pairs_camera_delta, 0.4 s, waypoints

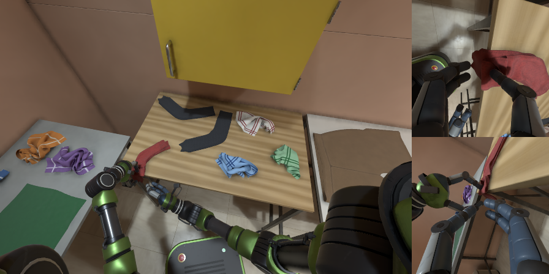R -251 227 808, -79 -40 46, 38 26 89, 14, tips 0 -16 146, 12 15 147, -12 16 146. L -341 186 851, 5 37 93, 20 -91 35, 34, tips 0 25 145, 12 -25 147, -12 -25 146. Base. Head -9 54. Camera 1595, 0 -58 -81

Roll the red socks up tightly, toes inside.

R: position x=+0 y=+0 z=+0 grip=+1 thumb thumb_x=+0 thumb_y=+0 thumb_z=+0 index index_x=+0 index_y=+0 index_z=+0 middle middle_x=+0 middle_y=+0 middle_z=+0 | L: position x=+1 y=-2 z=+5 rotation rx=-0.4 ry=-0.1 rz=+0.0 grip=+14 thumb thumb_x=+0 thumb_y=+9 thumb_z=+0 index index_x=+0 index_y=-6 index_z=+0 middle middle_x=+0 middle_y=-6 middle_z=+0 | base forward=+0 left=+0 turn_left=+0.0 | head pan=+0.0 tilt=-0.1
